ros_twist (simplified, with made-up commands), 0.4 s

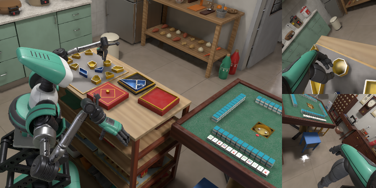R 393 -458 259, 1 1 -100, 94 -33 0, 96, tips 15 -12 123, 21 106 124, 4 106 125, -13 107 122, -28 104 102. L 525 615 70, 0 0 -100, 3 -100 0, 14, tips 15 -32 125, 24 -61 125, 6 -61 125, -10 -40 66, -21 -39 59. Base. Camera 211 -1381 1194, 25 77 -58, 96 -26 6

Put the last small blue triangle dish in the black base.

right_twist: {linear: {x: -0.001, y: 0.001, z: 0.001}, angular: {x: 0.00, y: 0.00, z: 0.00}}
right_gripper: {position: 0.096}
right_thumb: {thumb_x: 0.000, thumb_y: 0.000, thumb_z: 0.000}
right_index: {index_x: 0.000, index_y: 0.000, index_z: 0.000}
right_middle: {middle_x: 0.000, middle_y: 0.000, middle_z: 0.000}
right_ring: {ring_x: 0.000, ring_y: 0.000, ring_z: 0.000}
right_little: {little_x: 0.000, little_y: 0.000, little_z: 0.000}
left_twist: {linear: {x: 0.000, y: 0.000, z: 0.000}, angular: {x: 0.00, y: 0.00, z: 0.00}}
left_gripper: {position: 0.014}
left_thumb: {thumb_x: 0.000, thumb_y: 0.000, thumb_z: 0.000}
left_index: {index_x: 0.000, index_y: 0.000, index_z: 0.000}
left_middle: {middle_x: 0.000, middle_y: 0.000, middle_z: 0.000}
left_ring: {ring_x: 0.000, ring_y: 0.000, ring_z: 0.000}
left_little: {little_x: 0.000, little_y: 0.000, little_z: 0.000}
cmd_vel: {linear: {x: 0.035, y: -0.055}, angular: {z: 0.077}}
